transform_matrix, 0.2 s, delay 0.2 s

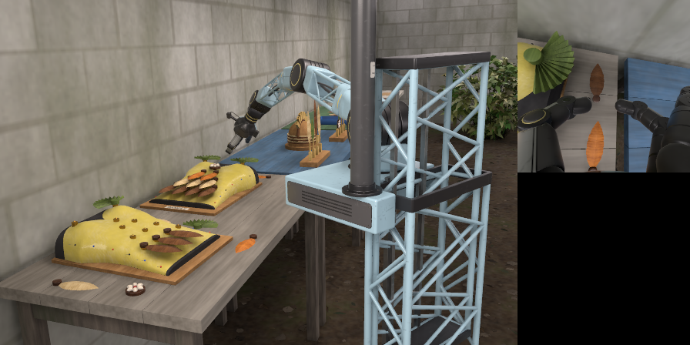R 1105 -238 931, 57 21 -79, 54 -82 17, 36, tips 0 -31 158, 30 125 157, 0 29 160, -30 125 157. Base. Camera -791 1042 1399, 77 -58 -25, -61 -79 -4
matrix: 0.619 0.539 0.571 1.105 0.525 -0.825 0.209 -0.238 0.584 0.171 -0.794 0.931; gripper: 0.036; thumb: 0.000 -0.031 0.158; index: 0.030 0.125 0.157; middle: 0.000 0.029 0.160; ring: -0.030 0.125 0.157
base: 0.000 0.000 0.000

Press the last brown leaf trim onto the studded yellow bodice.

matrix: 0.619 0.538 0.573 1.121 0.525 -0.825 0.208 -0.233 0.584 0.172 -0.793 0.862; gripper: 0.037; thumb: 0.000 -0.032 0.158; index: 0.030 0.125 0.156; ring: -0.030 0.126 0.156
